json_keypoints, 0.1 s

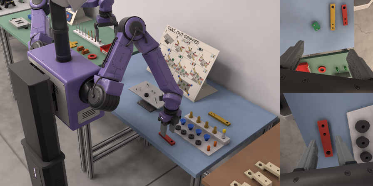R 350 -335 896, 1 9 -100, 99 -11 0, 40. L 445 243 1131, 0 0 -100, -93 37 0, 94. Base. Camera -562 -1171 1938, 55 62 -56, 75 -66 1
{"right": {"points": [349.3, -345.5, 1015.2, 320.0, -332.0, 895.7, 379.9, -338.4, 895.5]}, "left": {"points": [445.1, 243.3, 1250.5, 392.3, 264.3, 1130.5, 498.0, 221.7, 1130.6]}, "base": [0.0, 0.0, 0.000]}

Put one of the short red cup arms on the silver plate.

{"right": {"points": [349.0, -345.4, 1013.1, 320.1, -331.9, 893.6, 380.0, -338.3, 893.5]}, "left": {"points": [445.4, 243.0, 1250.5, 392.6, 264.0, 1130.5, 498.3, 221.4, 1130.6]}, "base": [0.2, 0.0, 0.000]}
